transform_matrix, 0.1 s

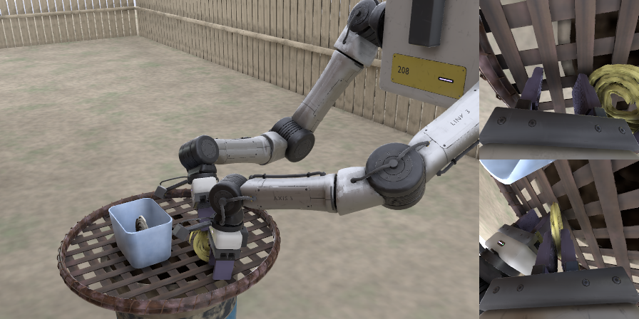R 587 -137 483, 17 56 -81, -25 -77 -59, 9. L 604 -49 429, 16 -5 -99, -28 -96 0, 45. Camera 992 780 1052, -44 -82 -38, -88 48 -3
right matrix: 0.955 -0.246 0.169 0.587 -0.298 -0.773 0.561 -0.137 -0.007 -0.585 -0.811 0.483; gripper: 0.009
left matrix: 0.945 -0.284 0.164 0.604 -0.280 -0.959 -0.047 -0.049 0.170 -0.002 -0.985 0.429; gripper: 0.045

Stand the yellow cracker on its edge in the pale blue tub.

right matrix: 0.904 -0.382 0.190 0.586 -0.424 -0.756 0.498 -0.137 -0.046 -0.531 -0.846 0.506; gripper: 0.007
left matrix: 0.945 -0.283 0.164 0.601 -0.280 -0.959 -0.047 -0.039 0.171 -0.002 -0.985 0.457
